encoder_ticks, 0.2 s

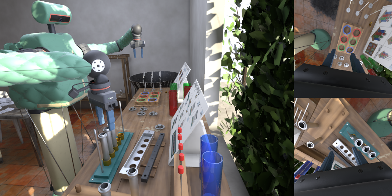R joints 112 77 -113 117 -86 86 -21, 635 -475 236, 0 0 -100, -86 50 0, 58. L joints 121 88 -99 136 -74 104 -30, 464 433 373, 0 0 -100, 99 17 0, 46. Torso joints 742. Camera 946 -962 510, -28 90 -32, 96 27 -7
3322,2925,762,3383,1064,3028,1814,58,3421,3047,917,3598,1211,3226,1710,46,742

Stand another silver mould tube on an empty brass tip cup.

3325,2904,745,3310,1069,3015,1760,58,3422,3046,918,3598,1213,3228,1710,46,740
